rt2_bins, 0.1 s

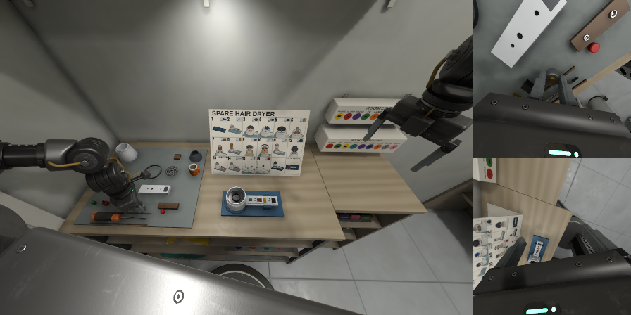R 485 -311 341, 0 0 -100, -73 -69 0, 110. L 302 446 37, 0 0 -100, -72 -69 0, 25. Base. Camera 126 16 641, 64 14 -76, 21 -98 0

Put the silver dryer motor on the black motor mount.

0 128 128 128 128 128 128 0 129 126 135 128 128 128 207 128 128 128
